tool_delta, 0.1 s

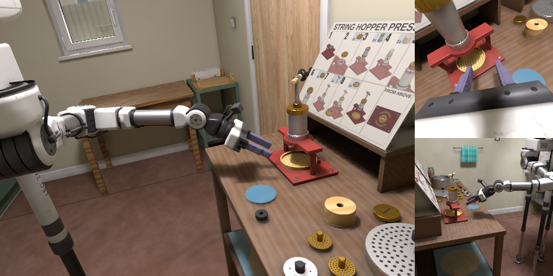R 120 380 732, 83 52 -18, -21 0 -98, 50. Base. Camera 467, -6 40 92, 99 15 0

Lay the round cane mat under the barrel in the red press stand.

R499500498500500500500 B500500500
